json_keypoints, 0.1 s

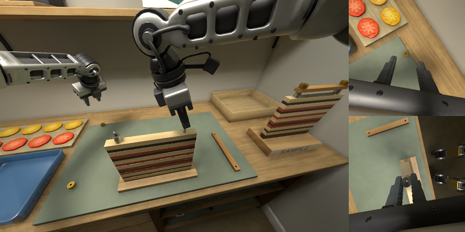R 374 -29 293, 5 -29 -96, -99 -16 0, 17. L 617 396 216, 29 43 -85, 83 -56 0, 42. Base. Head 0 38. Camera 126 0 502, 79 0 -61, 0 -100 0
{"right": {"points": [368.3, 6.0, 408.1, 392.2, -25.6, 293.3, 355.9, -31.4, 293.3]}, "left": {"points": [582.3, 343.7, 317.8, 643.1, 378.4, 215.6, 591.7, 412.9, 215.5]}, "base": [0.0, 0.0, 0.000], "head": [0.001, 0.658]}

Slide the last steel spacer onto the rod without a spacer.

{"right": {"points": [368.3, 5.9, 389.6, 383.8, -27.1, 274.8, 364.0, -30.3, 274.8]}, "left": {"points": [582.4, 343.8, 317.7, 643.2, 378.5, 215.5, 591.8, 412.9, 215.4]}}
